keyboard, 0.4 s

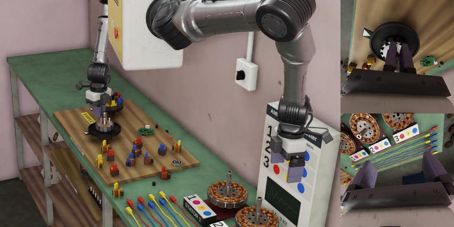R 337 758 1324, 0 100 0, 24 0 -97, 94. L -255 972 2097, 0 100 0, 68 0 74, 10. Base. Camera 1893, 1 42 91, 100 -4 0

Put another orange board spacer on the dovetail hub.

L> f10 x9
